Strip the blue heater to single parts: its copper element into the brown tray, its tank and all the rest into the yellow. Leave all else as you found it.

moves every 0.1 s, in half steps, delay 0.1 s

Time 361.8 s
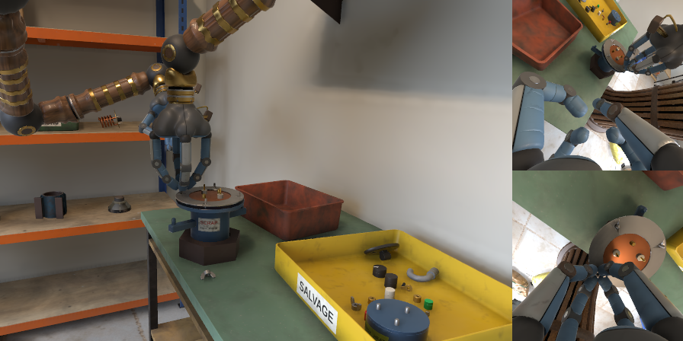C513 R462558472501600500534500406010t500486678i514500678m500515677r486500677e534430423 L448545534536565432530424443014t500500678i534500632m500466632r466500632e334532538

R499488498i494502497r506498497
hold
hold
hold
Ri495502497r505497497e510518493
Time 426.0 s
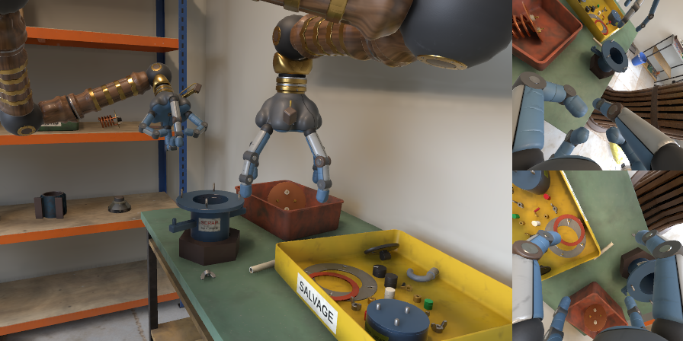C513 R516550451499600500439499579175t500403679i598500679m500597679r403500679e549484354 L448545534536565433530424443014t500500678i534500632m500466632r466500632e334532538

R435496531501536498500t500496500i498500500m500497500r502500500
R435496531500536500500t500502499m500497499
R435498531500536500500t500504499i498500499m500498499e496518565
R435498531500538500500t500503500i499500500m500499500r502500500e493516567
R435498531502538501500t500499500i501500500m499500500r499500500
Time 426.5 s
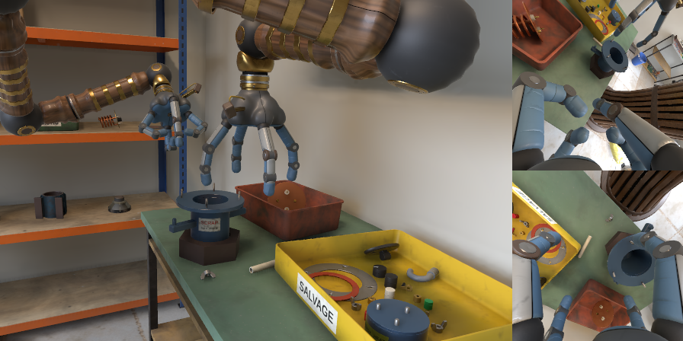C513 R498550461500600500470500595173t500404679i595500679m500596679r405500679e548489372 L448545534536565433530424443014t500500678i534500632m500466632r466500632e334532538

R434498533502536501500t500500501i499500500m500498500r501500500e486518569
R434496533500534500500t500504501i493500501m500493501r506500501e495484576
R442496529500526500500t500501500i501500500m500501500r499500500e497472570
R452498523502514501500t500501499i501500499m500501499r498500499e491488554
R469498512502506501500i503500499m500503499r497500499
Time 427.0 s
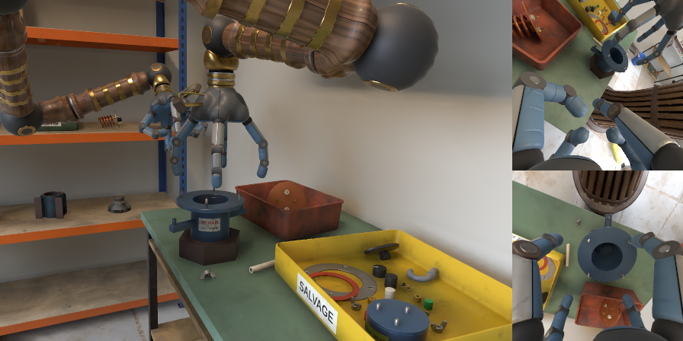C513 R481549470501600500500500600169t500405680i593500680m500593680r407500680e546488391 L448546535536565432530424443014t500500678i534500632m500466632r466500632e334532538

R489498501
hold
hold
R500522500
R498548499499498502500t500498500i502500500m500502500r498500500
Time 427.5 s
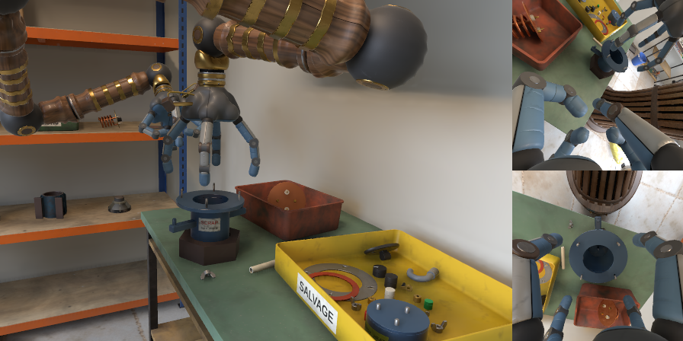C513 R479550472500600500502500600170t500405679i595500679m500595679r405500679e545489392 L448545534536565433530424443014t500500678i534500632m500466632r466500632e334532538

R499564498
R501566498
R499556498
R499542498e495516494
R499522498
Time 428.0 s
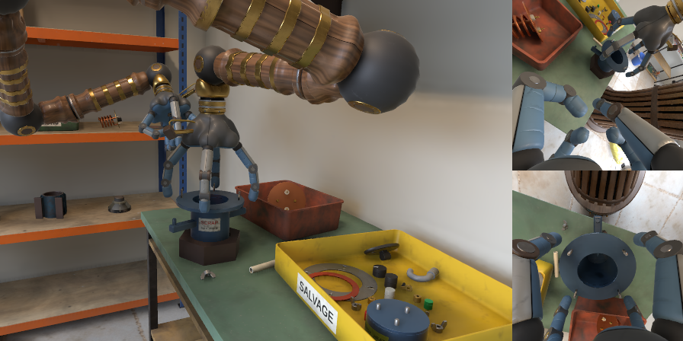C513 R478566472499600500501500600174t500403679i596500679m500596679r404500679e542497390 L448545534536565433530424443014t500500678i534500632m500466632r466500632e334532538

hold
hold
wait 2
Rt500507500i495500500m500494500r506500500
Rt500513500i489500500m500489500r511500500
Rt500512500i488500500m500488500r512500500
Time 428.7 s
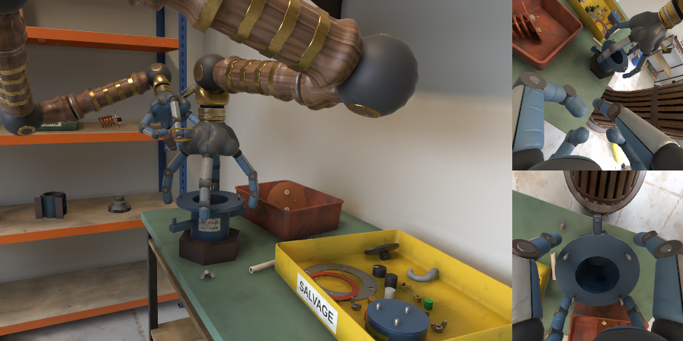C513 R478568472500600500501500600168t500407679i594500679m500594679r406500679e542497390 L448545534536565432530424443014t500500678i534500632m500466632r466500632e334532538

Ri488500500m500488500r512500500
Rt500504500i488500500m500488500r512500500
Rt500491500i488500500m500488500r501500500
R499500498t500500501r511500500
Rt500511501i478501500m500479500r524501500
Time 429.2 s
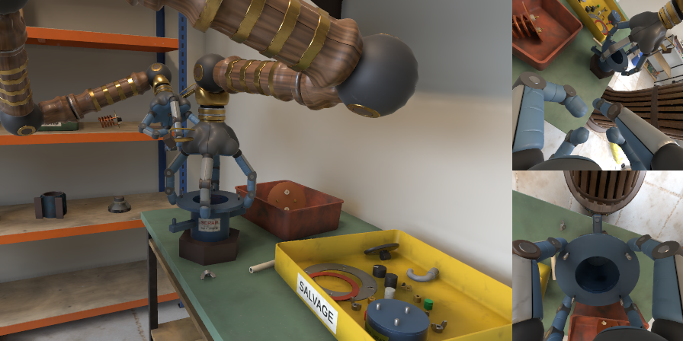C513 R478568472500600500501500600150t500412679i582499679m500581679r415499679e542497390 L448545534536565432530424443014t500500678i534500632m500466632r466500632e334532538

Rt500522500i467502497m500468497r536501497
hold
Ri467502497m500468497r535501497
hold
R501488496
R501472496
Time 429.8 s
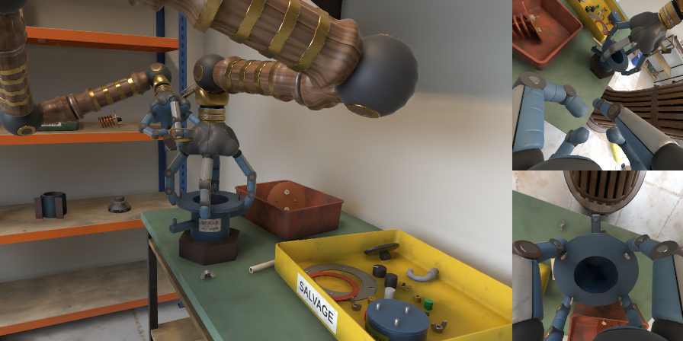C513 R478567472500600500501500600145t500415679i581498679m500579679r417499679e543497390 L448546534536565432530424443014t500500678i534500632m500466632r466500632e334532538

R501460498500502500500
R499454498
R501452496
R506450493e510472503
R523450484e515468484
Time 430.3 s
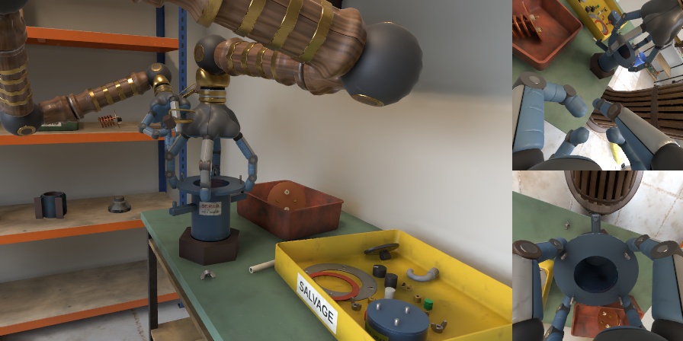C513 R479556471500600500502500600145t500415679i581498679m500579679r417499679e544492391 L448546534536565432530424443014t500500678i534500632m500466632r466500632e334532538

R551454469500498500500e520468452
R575464457500496500500e522472423
R588474448500492500500e520474408
R591484445500492500500e515474404
R592490448500492500500
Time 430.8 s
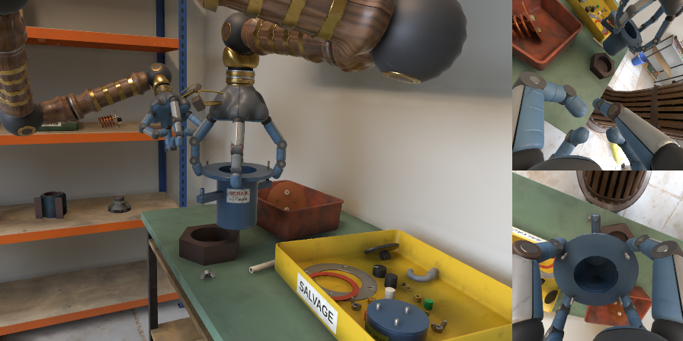C513 R499547460499600501496499600145t500415679i581498679m500579679r417499679e550484369 L448545534536565432530424443014t500500678i534500632m500466632r466500632e334532538

R592494448500490500500
R593496446498490499500
R593498446499492498500i467503497r535502497e496480422
R593500446501492498500e493478425
R593500446500492500500
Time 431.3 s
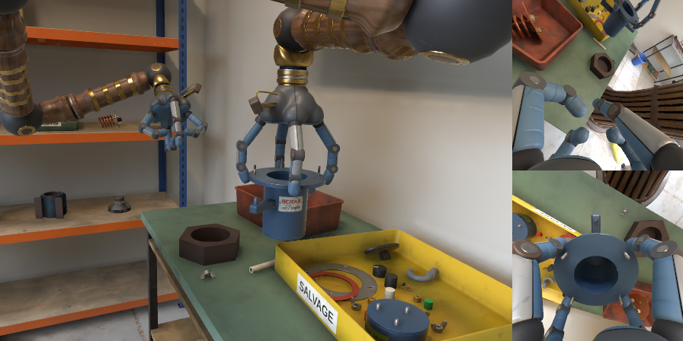C513 R524547446499600500487499599145t500415679i581498679m500579679r417499679e549480344 L448545534536565433530424443014t500500678i534500632m500466632r466500632e334532538

R593500446500492500500
R592500448501490498500
R592500448499490498500e488484449
R592500448499492498500e489480457
R592500448501492498500e488484461
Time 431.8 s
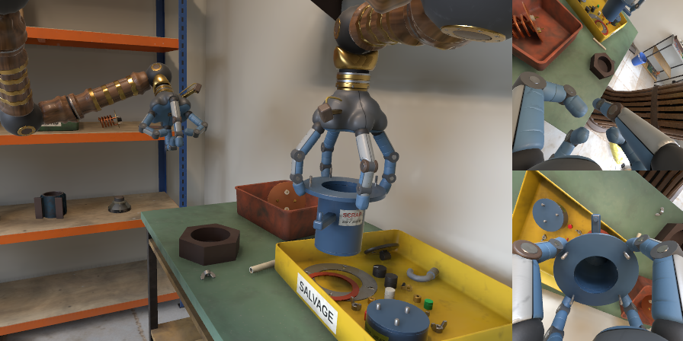C513 R550548432499600500478500598145t500415679i581498679m500579679r417499679e545476328 L448545534536565433530424443014t500500678i534500632m500466632r466500632e334532538

R592500448501492498500e489488466
R592500448501492498500e491492474
R592504448499490498500e492492477
R592506448499490498500e494492484
R590508449501492498500e496496491
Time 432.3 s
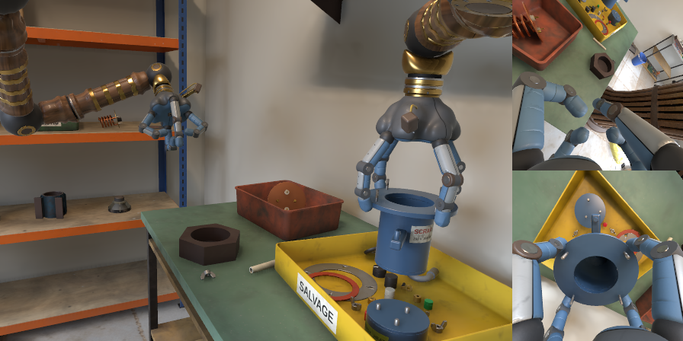C513 R576550418499600500469500595145t500415679i581498679m500579679r417499679e542474319 L448545534536565433530424443014t500500678i534500632m500466632r466500632e334532538

R590512449501494498500e497500495
R585520450501494498500e500502500
R577528456
R557530469499498498500
R532530482
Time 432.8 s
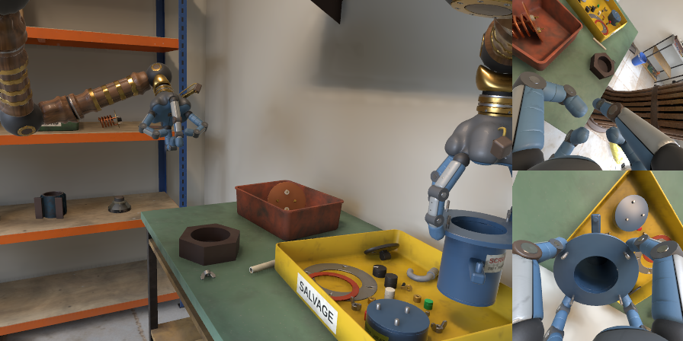C513 R598556405498600500464499593145t500415679i581498679m500579679r417499679e541476319 L448545534536565433530424442014t500500678i534500632m500466632r466500632e334532538

R512536493r535503497
R501546498
R498546501e497526510
R496538501e500514508
R498520499
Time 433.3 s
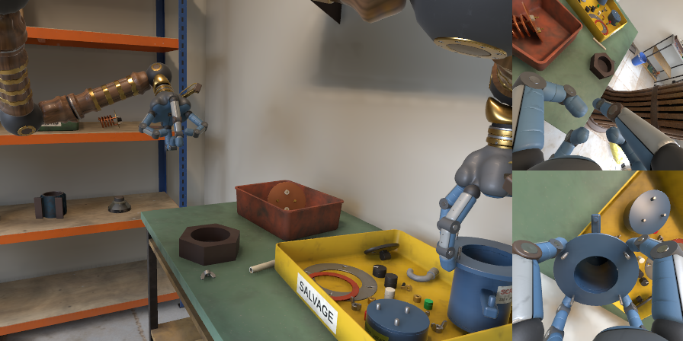C513 R600568405499600500464500593145t500415679i581498679m500579679r417499679e540481320 L448545534536565433530424443014t500500678i534500632m500466632r466500632e334532538

R498506499501500498500
hold
hold
hold
R498498499i467504497
hold
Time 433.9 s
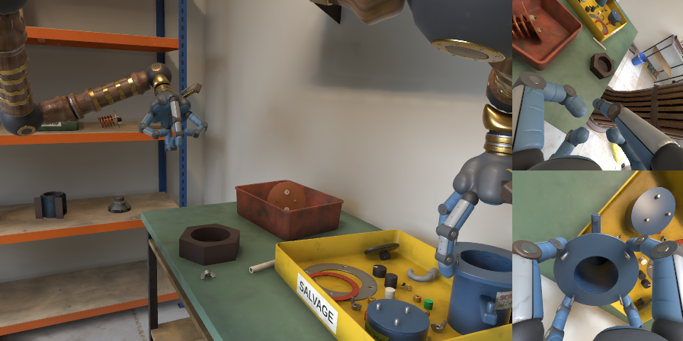C513 R600569405500600500464500593147t500414679i582498679m500581679r416499678e540482320 L448545534536565433530424443014t500500678i534500632m500466632r466500632e334532538

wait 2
Rt500510500i480502499m500480499r521502499
Rt500502500i497500500m500497500r504500500
Rt500499500i501500500m500501500r499500500
Rt500499500i501500500m500501500r499500500
Rt500498500i502500500m500501500r498500500
Rt500498500i502500500m500502500r498500500
Rt500493500i508501500m500509500r493500500
Rt500491500i511501500m500513500r490500500
Rt500494500r493501500
Ri505501500
hold
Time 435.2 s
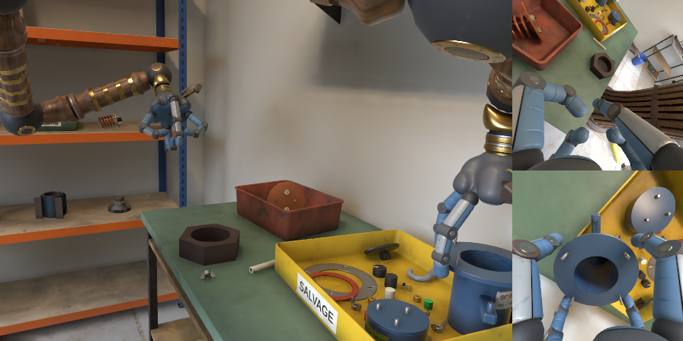C513 R600569405500600500464500593170t500405679i594499679m500594679r406500679e540482320 L448545534536565433530424443014t500500678i534500632m500466632r466500632e334532538

hold
hold
hold
R498492499
R498476499
R498458499
